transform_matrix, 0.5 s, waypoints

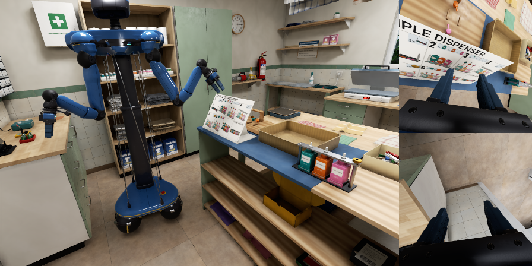R 325 -471 181, 22 -23 -95, 96 20 18, 69. L 332 630 324, 31 50 -81, 86 21 46, 46. Base. Camera 1622 0 555, -88 31 -36, 35 94 -5
right matrix: -0.146 0.964 0.223 0.325 0.952 0.198 -0.232 -0.471 -0.268 0.179 -0.947 0.181; gripper: 0.069
left matrix: -0.400 0.862 0.312 0.332 0.841 0.209 0.499 0.630 0.365 0.462 -0.808 0.324; gripper: 0.046
base: 0.000 0.000 0.000

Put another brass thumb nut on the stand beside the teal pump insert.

right matrix: -0.146 0.964 0.222 0.326 0.952 0.198 -0.233 -0.471 -0.268 0.177 -0.947 0.181
left matrix: -0.406 0.857 0.317 0.334 0.841 0.215 0.496 0.630 0.357 0.468 -0.809 0.322
base: -0.047 -0.021 0.000
